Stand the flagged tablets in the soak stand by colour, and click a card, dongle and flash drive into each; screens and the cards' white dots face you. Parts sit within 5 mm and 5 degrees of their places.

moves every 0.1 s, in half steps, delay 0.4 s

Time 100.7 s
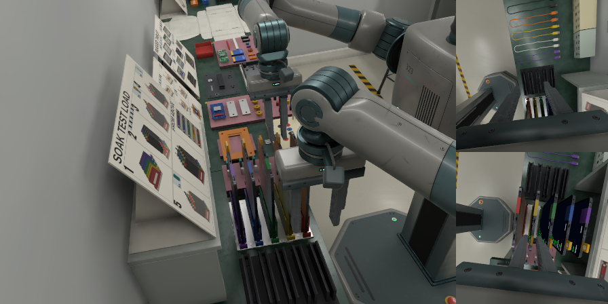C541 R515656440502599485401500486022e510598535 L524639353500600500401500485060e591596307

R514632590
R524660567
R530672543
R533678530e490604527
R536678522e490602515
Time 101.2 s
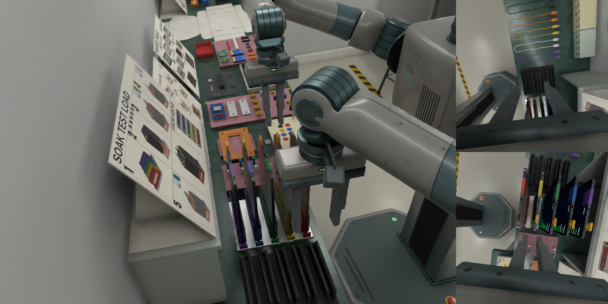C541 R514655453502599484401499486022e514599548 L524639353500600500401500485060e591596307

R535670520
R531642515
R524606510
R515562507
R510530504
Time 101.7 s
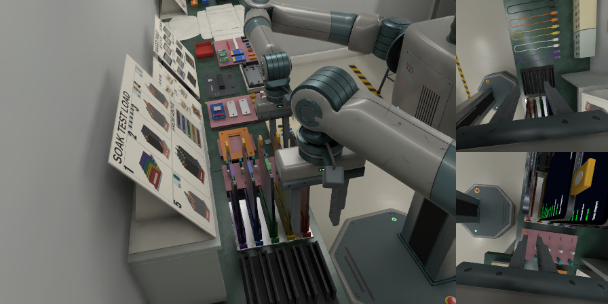C541 R520692463502599485401500486022e513618558 L524639353500600500401500485060e591596307

hold
hold
hold
hold
R502512501
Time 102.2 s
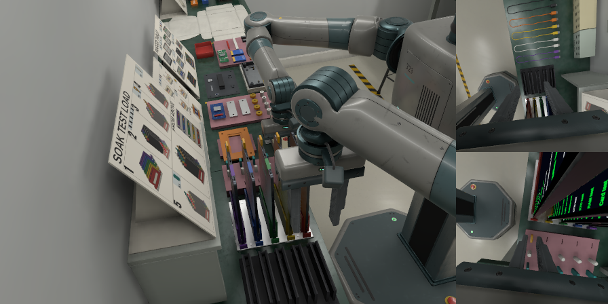C541 R523710464502599484401500486022e512631558 L524639353500600500401500485060e591596307

R500526500
R502536501
R502534501
R502524501
hold
hold
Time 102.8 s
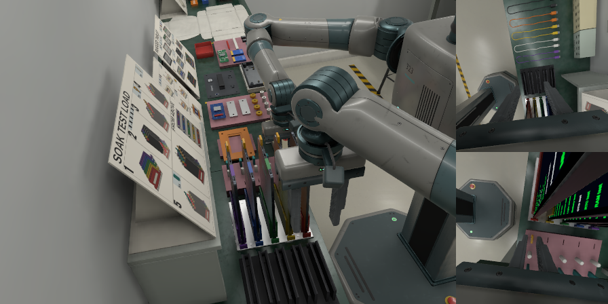C541 R523712464502599484401500486022e512632558 L524639353500600500401500485060e591596307

hold
R502500501500500500478
hold
hold
hold
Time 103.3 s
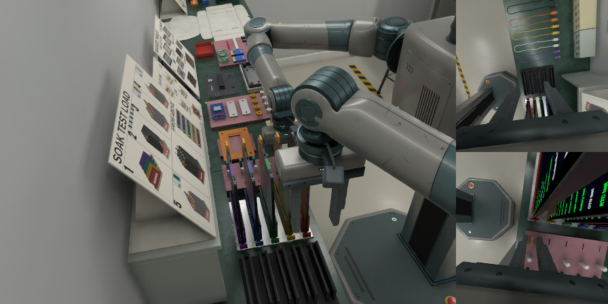C541 R523716464502599484401500486022e512636558 L524639353500600500401500485060e591596307

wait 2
R502480501
R502456501
R502414501e502442501
R502378501e503420502
R503348499e507402504
R502334497e510396499
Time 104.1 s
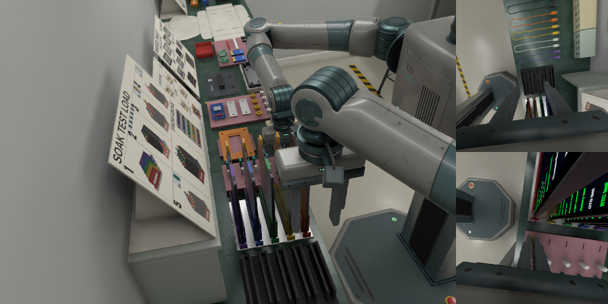C541 R523716464502599485401500486005e512636558 L524639353500600500401500485060e591596307

R503330495
R504326490
R506326487
R506328483e517402477
R508338472e515404462
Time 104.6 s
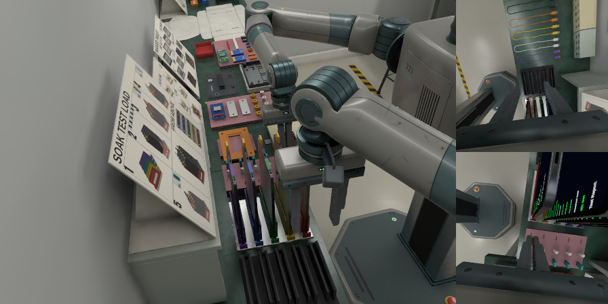C541 R523693464502599484401499486005e513620559 L524639353500600500401500485060e591596307

R512356455e510412447
R514398429e496432420
R518444407e486454399
R516488404e480476400
R515514417
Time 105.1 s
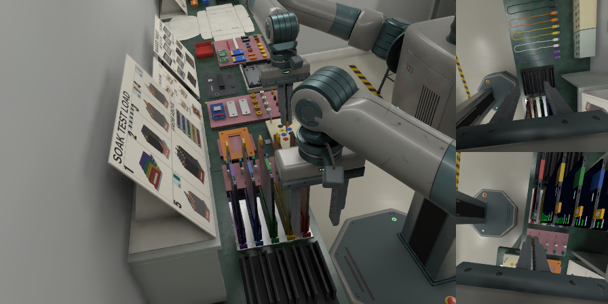C541 R523659461502599484401500486005e516600556 L524639353500600500401500485060e591596307

R510518447
hold
hold
R503500499
hold
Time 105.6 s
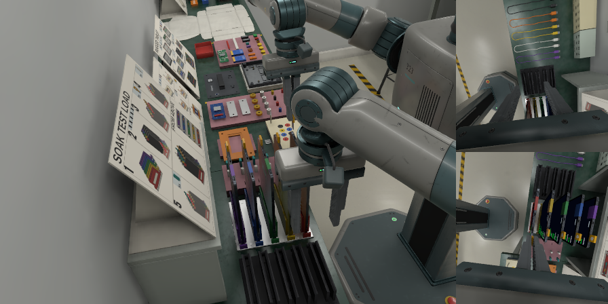C541 R526648445503599485401500486005e514590539 L524639353500600500401500485060e591596307

hold
R502502501
R501506503
R501516503
R501522503
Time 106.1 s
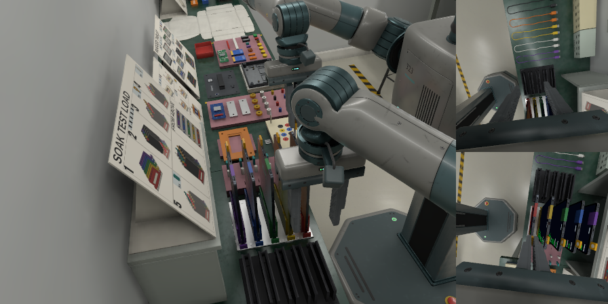C541 R526649441502599484401500486005e513591535 L524639353500600500401500485060e591596307

hold
R503510502
hold
R503500502
hold
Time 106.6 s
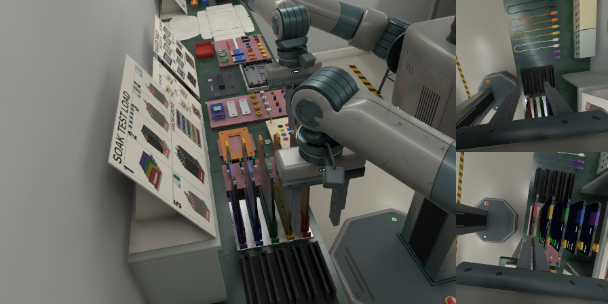C541 R526651441502599485401500486005e513592535 L524639353500600500401500485060e591596307

hold
R501510503
R501522503
R502532504
R502536504
R502526504
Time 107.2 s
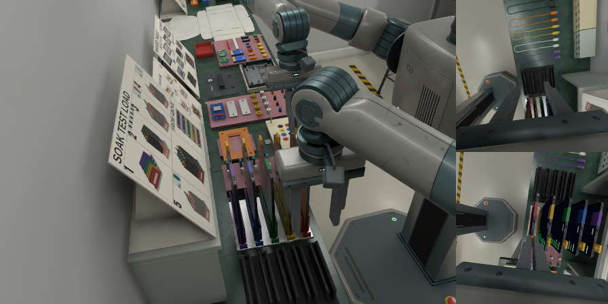C541 R526653441502599485401500486005e512593535 L524639353500600500401500485060e591596307

hold
R501508503
hold
hold
R501504503
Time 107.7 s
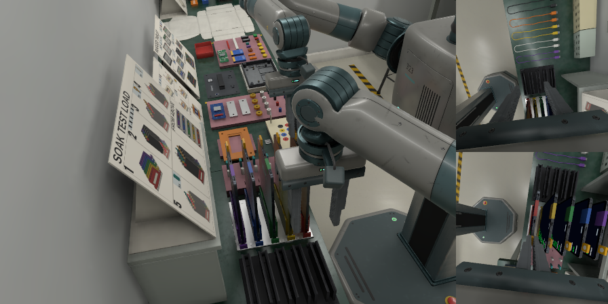C541 R527658441502599484401500486005e511595535 L524639353500600500401500485060e591596307

R501502503500500500517
R501500503
hold
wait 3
R503494502
R501470506
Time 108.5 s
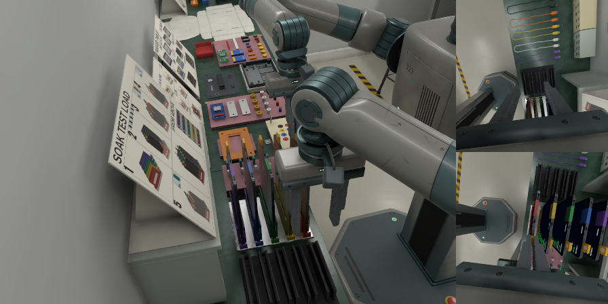C541 R526658441502599484401500486019e511596536 L524639353500600500401500485060e591596307

R501446510500504500500
R502440530500514500500
R505456553500530500500e525468551
R505500581500552500500e529484582
R507546601498574499504
R501592607498590499500
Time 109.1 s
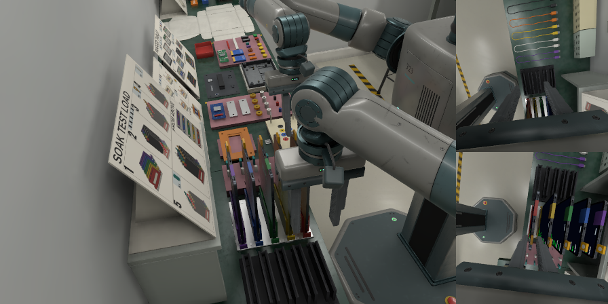C541 R526655442502599484401500486022e512594536 L524639353500600500401500485060e591596307

R496620604498598499500
R488638594500600500500
R483646586500602500500
R483652576501602498500e492570531
R484654563502602497500
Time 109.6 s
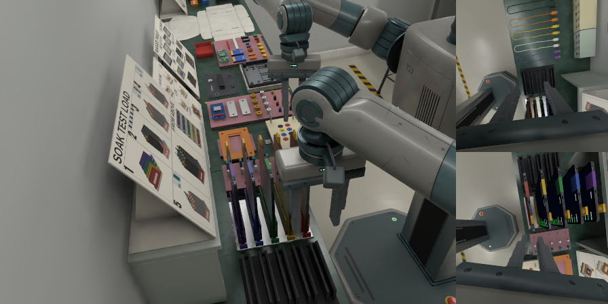C541 R527656456496599484403500523026e517592551 L524639353500600500401500485060e591596307

R487652544504598493500
R490644524506590490500
R494616510505572489500
R496584502503552492500
R500546500502530497500
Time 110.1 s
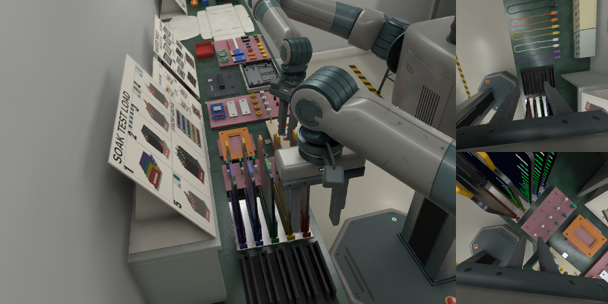C541 R523685473488599490440500580026e517604562 L524639353500600500401500485060e591596307

R503522499
hold
hold
hold
hold
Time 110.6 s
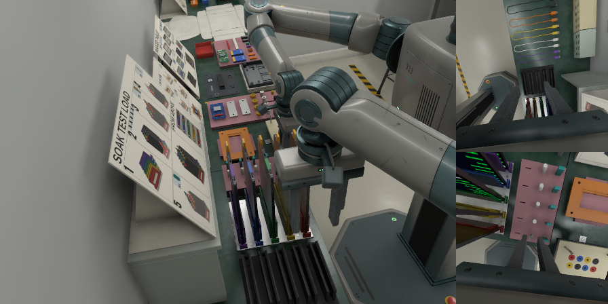C541 R522708475491600499483500599026e512619557 L524639353500600500401500485060e591596307

R502516501
R502532501
R502544501e494528494
R500544500e494526494
R502530501
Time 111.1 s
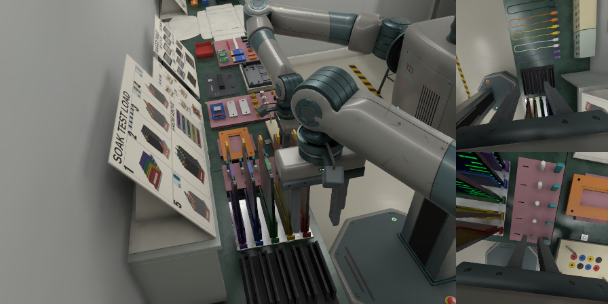C541 R522709475491600499485500599026e512619556 L524639353500600500401500485060e591596307

R502516501
hold
hold
hold
R502500501500500500474
